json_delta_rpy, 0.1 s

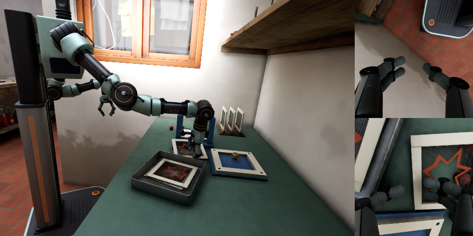R 546 -483 34, 2 23 -97, 31 92 22, 30, tips 0 -24 129, 12 23 130, -12 23 131. L 263 258 43, 2 2 -100, -99 -11 -2, 32, tips 0 25 145, 12 -24 147, -12 -24 147. Base. Camera 96 -1131 437, 46 84 -28, 89 -46 7

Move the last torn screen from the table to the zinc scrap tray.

{"right": {"position": {"x": 6.0, "y": -0.2, "z": -0.4}, "grip": 0.21, "thumb": {"thumb_x": 0.0, "thumb_y": 2.1, "thumb_z": -1.2}, "index": {"index_x": 0.0, "index_y": -2.6, "index_z": -1.0}, "middle": {"middle_x": 0.0, "middle_y": -2.4, "middle_z": -1.5}}, "left": {"grip": 0.26}}
